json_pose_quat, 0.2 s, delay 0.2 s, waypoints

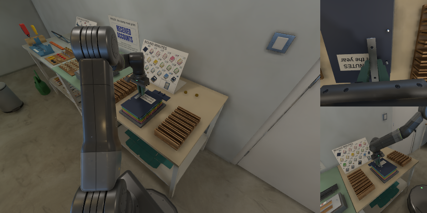R 473 -461 889, 0 0 -100, 99 16 0, 17. Base. Head -44 45. Camera -110 -59 1462, 50 -49 -71, -70 -72 0
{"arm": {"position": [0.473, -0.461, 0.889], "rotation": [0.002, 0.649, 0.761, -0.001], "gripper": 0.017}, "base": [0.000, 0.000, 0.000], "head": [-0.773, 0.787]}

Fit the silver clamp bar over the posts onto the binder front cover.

{"arm": {"position": [0.474, -0.453, 0.887], "rotation": [0.002, 0.669, 0.744, 0.000], "gripper": 0.000}, "base": [0.000, 0.000, 0.001], "head": [-0.763, 0.788]}
